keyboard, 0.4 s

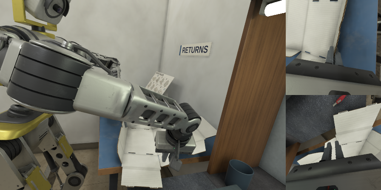R 118 325 417, -1 91 42, -100 1 -4, 13. L -61 354 682, 34 88 -33, -94 35 -3, 3. Base. Camera 1174, 3 25 97, 100 -10 0

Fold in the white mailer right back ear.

R> d23 f42 w9 i1 L> x3
